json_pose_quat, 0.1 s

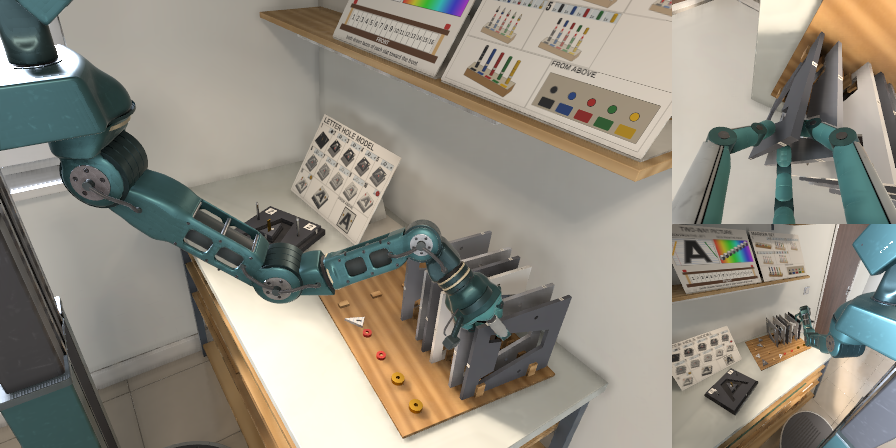R 649 -366 1046, 58 -7 -81, 12 99 -1, 26, tips 0 -21 152, 18 10 152, -19 11 152. Base. Camera 55 -792 1713, 42 72 -55, 87 -50 1
{"arm": {"position": [0.649, -0.366, 1.046], "rotation": [0.308, 0.054, 0.950, -0.020], "gripper": 0.026, "thumb": [0.000, -0.021, 0.152], "index": [0.018, 0.010, 0.152], "middle": [-0.019, 0.011, 0.152]}, "base": [0.000, 0.000, 0.000]}

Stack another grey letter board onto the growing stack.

{"arm": {"rotation": [0.309, 0.055, 0.949, -0.022], "gripper": 0.019, "thumb": [0.000, -0.016, 0.152], "index": [0.014, 0.008, 0.152], "middle": [-0.016, 0.009, 0.152]}}
